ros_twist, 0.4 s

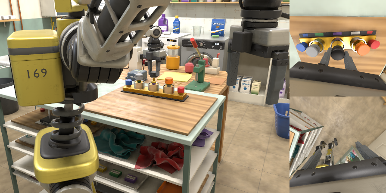R 342 -317 314, 0 0 -100, 0 -100 0, 110. L 449 509 129, 0 0 -100, 49 -87 0, 39. Base. Camera -26 -730 482, 31 89 -34, 95 -33 0

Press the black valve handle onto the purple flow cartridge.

right_twist: {linear: {x: 0.000, y: 0.000, z: 0.000}, angular: {x: 0.00, y: 0.00, z: 0.00}}
right_gripper: {position: 0.110}
left_twist: {linear: {x: -0.001, y: 0.001, z: -0.041}, angular: {x: 0.00, y: 0.00, z: 0.00}}
left_gripper: {position: 0.029}
cmd_vel: {linear: {x: 0.000, y: 0.000}, angular: {z: 0.000}}
